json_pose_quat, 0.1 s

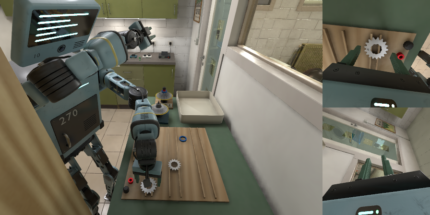R 322 356 579, 3 100 2, -54 0 84, 29. L 517 -73 55, 0 0 -100, -96 -27 0, 84. Base. Camera 715 -392 688, -34 76 -55, 91 41 1
{"right": {"position": [0.322, 0.356, 0.579], "rotation": [0.211, -0.188, 0.674, 0.682], "gripper": 0.029}, "left": {"position": [0.517, -0.073, 0.055], "rotation": [0.000, -0.796, 0.606, 0.001], "gripper": 0.084}, "base": [0.000, 0.000, 0.000]}

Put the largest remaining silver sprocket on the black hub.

{"left": {"position": [0.517, -0.073, 0.050]}}
